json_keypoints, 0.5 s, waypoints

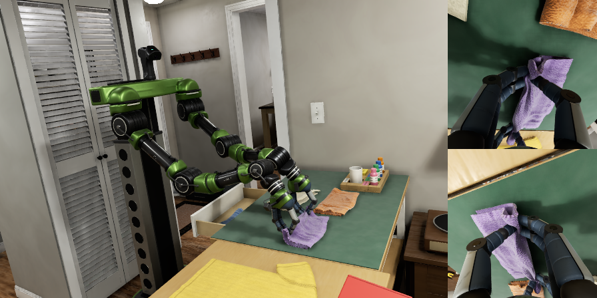R 782 -209 860, 7 -1 -100, -98 20 -7, 0, tips 0 -17 144, 12 -1 145, -12 2 145. L 783 -40 861, 7 1 -100, 99 11 7, 3, tips 0 21 144, 12 1 145, -12 0 145. Base. Camera 1272 -1256 1437, -55 81 -22, 83 54 -12
{"right": {"points": [773.0, -207.1, 979.5, 791.7, -210.7, 860.6, 772.0, -206.7, 859.1], "thumb": [0.0, -16.8, 143.5], "index": [11.5, -0.9, 145.1], "middle": [-11.5, 1.7, 145.5]}, "left": {"points": [775.2, -40.8, 980.4, 794.7, -38.5, 861.5, 772.0, -40.9, 859.9], "thumb": [0.0, 20.7, 143.7], "index": [11.5, 1.5, 145.3], "middle": [-11.5, -0.2, 145.0]}, "base": [0.0, 0.0, 0.000]}

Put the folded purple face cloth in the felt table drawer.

{"right": {"points": [758.7, -201.4, 1068.5, 777.2, -205.1, 949.6, 757.7, -201.1, 948.1], "thumb": [0.0, 0.7, 136.0], "index": [11.5, -14.4, 137.6], "middle": [-11.5, -11.8, 138.3]}, "left": {"points": [761.2, -34.1, 1069.7, 779.2, -32.3, 950.7, 759.2, -34.5, 949.3], "thumb": [0.0, 2.8, 136.6], "index": [11.5, 15.0, 137.6], "middle": [-11.5, 12.3, 138.3]}, "base": [-0.1, -0.1, 0.000]}
